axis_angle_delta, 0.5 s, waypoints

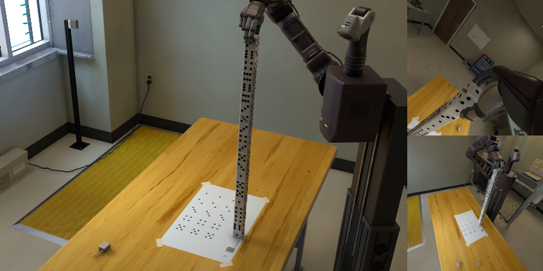R 386 -10 774, 13 20 -97, 44 87 24, 59, tips 12 3 105, 20 75 105, 5 75 106, -8 34 53, -18 33 47. Base. Camera 661 1537 1261, -7 -88 -47, -100 7 2

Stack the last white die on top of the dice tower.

position: -0.7 -0.1 2.7; gripper: 5.9; thumb: 0.0 0.0 0.0; index: 0.0 0.0 0.0; middle: 0.0 0.1 0.0; ring: 0.0 0.0 0.3; little: 0.0 0.0 0.2
base: 0.0 0.0 0.0
